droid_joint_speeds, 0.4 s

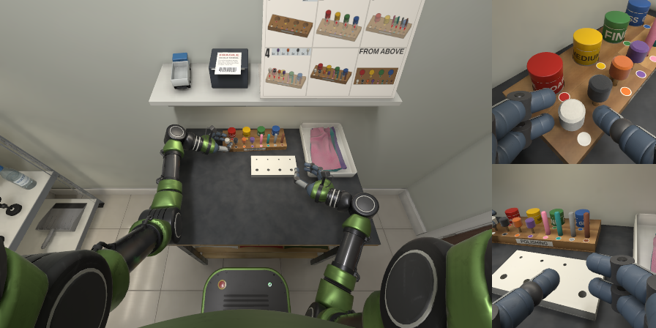R joints 29 -16 117 77 -92 23, 501 -214 126, 89 32 -31, 34 -94 0, 22, tips 0 -21 146, 12 19 147, -12 19 147. L joints 5 23 70 64 -96 20, 690 88 63, 60 -59 -54, -73 -68 -6, 31, tips 0 24 146, 12 -23 147, -12 -23 147. Torso joints 595. Base. Head 0 57. Camera 103 0 787, 54 0 -84, 0 -100 0

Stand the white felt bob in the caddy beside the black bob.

[0.00, 0.00, 0.00, 0.00, 0.00, 0.00, 0.76, 0.000, -0.010, 0.000, 0.000, 0.010, 0.000, 0.000, 0.010, 0.000, 0.01, -0.02, 0.18, 0.02, -0.08, 0.14, 0.76, 0.000, 0.000, 0.000, 0.000, 0.000, 0.000, 0.000, 0.000, 0.000, 0.000, 0.000, 0.000, 0.000, 0.00, 0.00]
